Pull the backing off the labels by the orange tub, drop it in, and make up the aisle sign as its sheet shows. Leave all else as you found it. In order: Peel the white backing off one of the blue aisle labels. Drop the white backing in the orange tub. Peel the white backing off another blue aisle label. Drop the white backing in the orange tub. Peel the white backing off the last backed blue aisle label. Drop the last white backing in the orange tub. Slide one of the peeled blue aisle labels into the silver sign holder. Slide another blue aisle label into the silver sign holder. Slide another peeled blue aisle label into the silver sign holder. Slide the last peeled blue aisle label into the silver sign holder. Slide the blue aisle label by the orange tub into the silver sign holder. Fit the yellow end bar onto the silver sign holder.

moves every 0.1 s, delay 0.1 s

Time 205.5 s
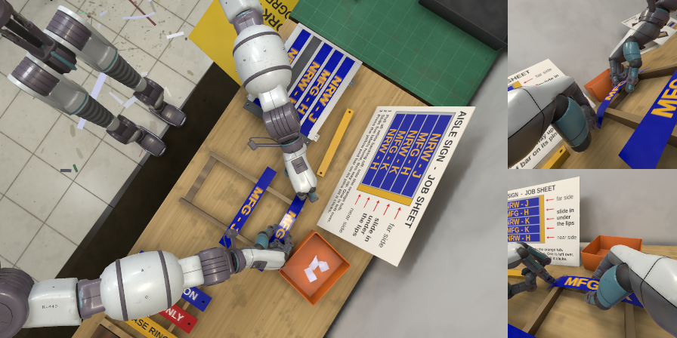C585 R517754222535579551586495449005t521540654i524576655m509554590e370671195 L536753252523587456460550577000t530446600i526441654m508446593e475712403

R500498500 L504485506
R500491500 L506478510
R501483501 L508473514
R502475503 L512467522
R503468506 L509467530500498500500
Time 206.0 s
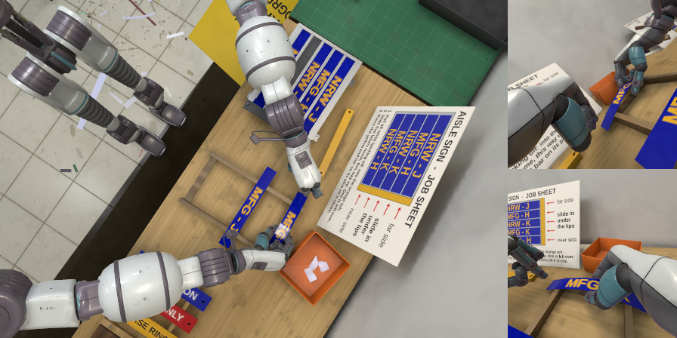C585 R517749222535579551586495449005t521540654i524576655m509554591e369669194 L539743257523587456460550577000t530446600i526441654m508446593e479706410

R505458509e498483493 L500476540499494499500
R506451512e500479493 L487488546498491499500
R506448514e501479493 L481496549498489499500
R505449519m500500501e501482495 L478498548498489498500
R499459530e499490497 L477502549498488498500
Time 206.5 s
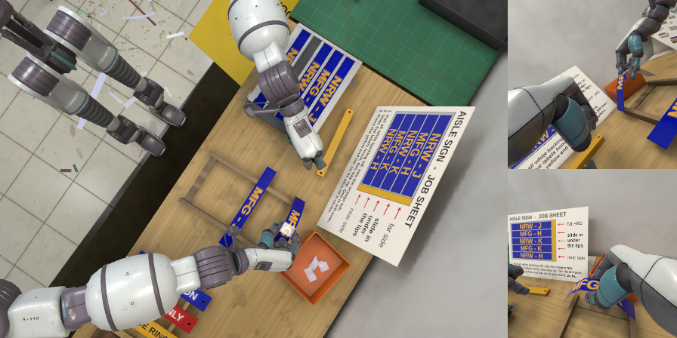C585 R520726227535579550586494449005t521540654i524576655m509554591e369660191 L536734279530585457451552570000t530446600i526441654m508446593e466712429

R492472540499500500500e497500499 L478501549498488498500
R486485547e495510501 L478501549498488498500
R482495551498501500500e496516503 L477501548498488498500
R481498552e498517505 L477501548498487498500
R481498552499500500500e501517506 L478501548498487498500
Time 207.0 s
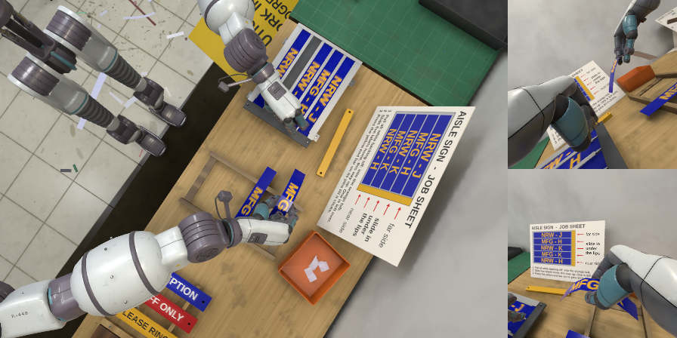C585 R514716249536580548585493448005t521540654i524576655m509554592e366665192 L524734304541582461440557557000t530446600i526441654m508446593e440721446

R481499552499500500500e504516507 L478502547499488497500
R481500552498500501500 L480503543499489498500
R482498552 L486501533499491498500
R482499552499501500500 L491501521500494499500
R482500552499501500500e515517513 L496502509
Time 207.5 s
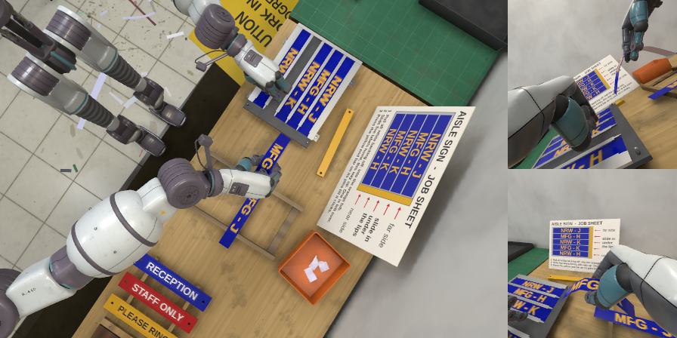C585 R504715276536581546585492447005t521540654i524576655m509554592e370674196 L515734325550580467433560544000t530446600i526441654m508446593e416725455

R483505545e514515512
R486517530498500500500e505516510 L501501499500499500500
R486531512499500501500e493519507
R487532495e483514501
R487532484e476510497
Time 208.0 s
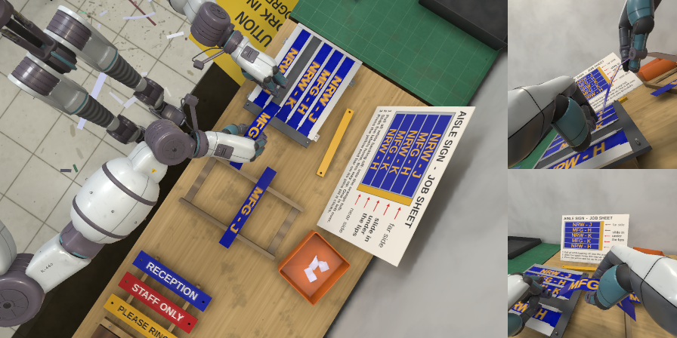C585 R496723291537582544584491446005t521540654i524576655m509554592e370682200 L514734326551580468432560543000t530446600i526441654m508446593e415726455

R487530480e474507496
R489527481e476505496
R491526486e481506498
R493524490e486507500
R495520492e490507501
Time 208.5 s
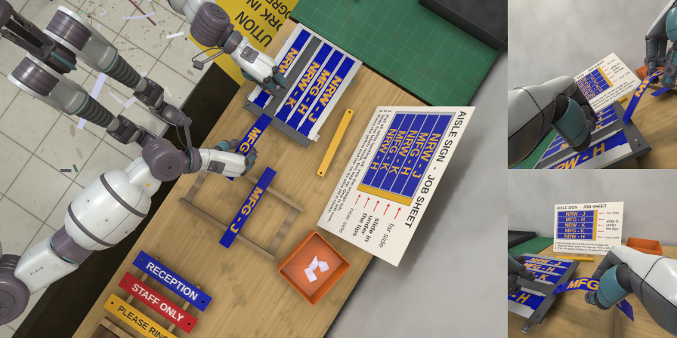C585 R490737283536582544584492447005t521540654i524576655m509554592e359686199 L514734326551580468432560543000t530446600i526441654m508446593e415726455

R497514494e493505501 L500499500
Re497502501
R500502500
hold
hold
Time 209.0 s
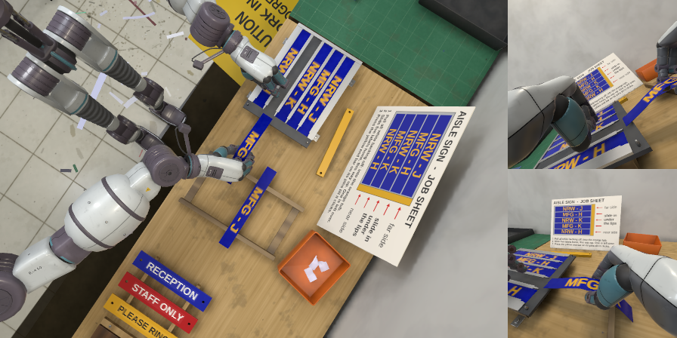C585 R489742281536582544584491447005t521540654i524576655m509554592e357687199 L514734326551580468432560543000t530446600i526441654m508446593e415726455

R500501503 L497501495
R500502505 L492502488
R502503508 L485504478
R504504508 L482506472e491517476
R505504508 L484511475499501500500e489514479
